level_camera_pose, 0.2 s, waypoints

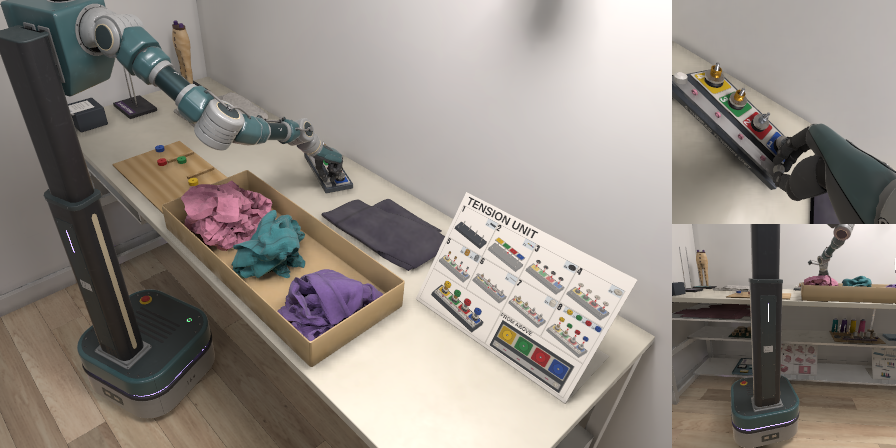R -26 976 1544, 0 100 -1, 88 0 48, 5, tips 15 36 124, 24 57 125, 6 56 125, -11 43 56, -22 41 51. Base. Camera 1827, 0 60 80, 100 0 0
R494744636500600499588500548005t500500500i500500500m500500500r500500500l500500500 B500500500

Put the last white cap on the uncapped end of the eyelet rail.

R493745636500600499588501548000t503520493i497490496m500491496
